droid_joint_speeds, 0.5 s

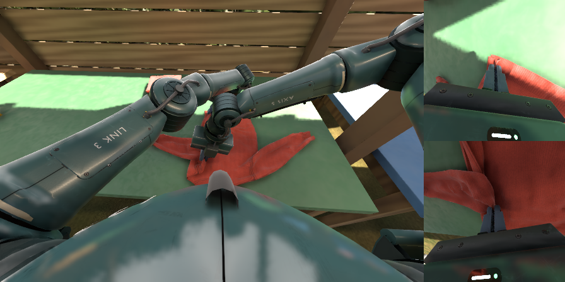R joints 104 15 -115 112 -87 49 -86, 355 43 30, 1 28 -96, -1 -96 -28, 4. L joints 86 -22 -123 19 -90 91 -137, 597 33 22, 13 52 -84, 6 -85 -52, 3. Torso joints 313. Base. Head 3 52. Camera 105 4 435, 62 3 -78, 5 -100 0

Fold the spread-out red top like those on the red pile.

[0.00, 0.00, 0.00, 0.00, 0.00, 0.00, 0.00, 0.98, 0.10, 0.15, 0.09, 0.28, 0.07, -0.08, 0.12, 0.84, 0.000, 0.000, 0.000, 0.000, 0.00, 0.00]
